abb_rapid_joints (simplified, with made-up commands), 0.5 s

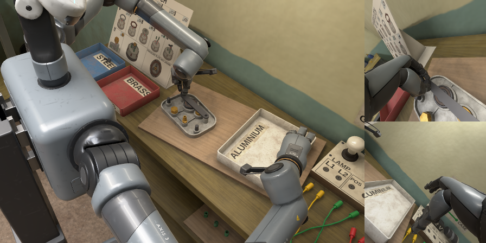R joints -16 85 -2 113 -56 10 128, 540 -289 196, 49 19 -85, 73 45 52, 96, tips 17 -13 122, 29 106 123, 6 107 125, -18 107 121. L joints 88 56 -100 101 -113 90 -45, 513 198 74, 0 1 -100, -35 -94 -1, 9, tips 16 -33 123, 25 -58 124, 6 -59 124, -14 -43 56. Torso joints 766. Camera -61 -655 969, 39 58 -72, 84 -54 2
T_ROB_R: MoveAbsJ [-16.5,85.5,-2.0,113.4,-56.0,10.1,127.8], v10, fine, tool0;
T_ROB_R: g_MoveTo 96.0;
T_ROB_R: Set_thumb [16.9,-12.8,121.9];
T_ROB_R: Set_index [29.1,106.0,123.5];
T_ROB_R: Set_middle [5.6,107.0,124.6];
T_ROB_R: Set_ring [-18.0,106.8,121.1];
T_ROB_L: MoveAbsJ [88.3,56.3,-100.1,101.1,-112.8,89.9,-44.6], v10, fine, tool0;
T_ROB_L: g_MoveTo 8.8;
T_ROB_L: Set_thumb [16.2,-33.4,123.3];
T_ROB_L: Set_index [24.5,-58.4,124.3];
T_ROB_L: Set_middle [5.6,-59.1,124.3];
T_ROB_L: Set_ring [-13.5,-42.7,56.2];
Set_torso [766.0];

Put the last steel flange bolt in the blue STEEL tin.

T_ROB_R: MoveAbsJ [-16.6,85.2,-1.9,113.4,-56.0,10.1,127.6], v10, fine, tool0;
T_ROB_R: Set_thumb [16.8,-12.7,121.9];
T_ROB_R: Set_index [29.1,105.9,123.5];
T_ROB_L: MoveAbsJ [80.7,46.2,-93.3,73.4,-87.5,105.7,-7.4], v300, fine, tool0;
T_ROB_L: g_MoveTo 0.0;
T_ROB_L: Set_thumb [17.7,-46.8,119.4];
T_ROB_L: Set_index [24.6,-52.7,122.5];
T_ROB_L: Set_middle [5.6,-52.1,121.3];
T_ROB_L: Set_ring [-13.4,-42.3,56.4];
Set_torso [767.1];
